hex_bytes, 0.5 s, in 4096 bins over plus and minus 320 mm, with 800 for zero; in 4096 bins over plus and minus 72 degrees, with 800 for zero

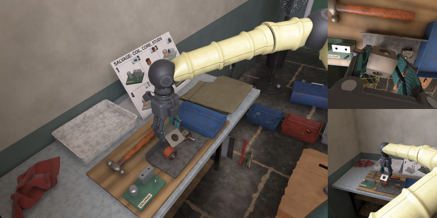R -32 572 594, -1 100 2, 75 0 66, 59. Camera 718, -5 62 78, 100 8 0

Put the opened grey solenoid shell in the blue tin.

94DA908068178C075C8F2
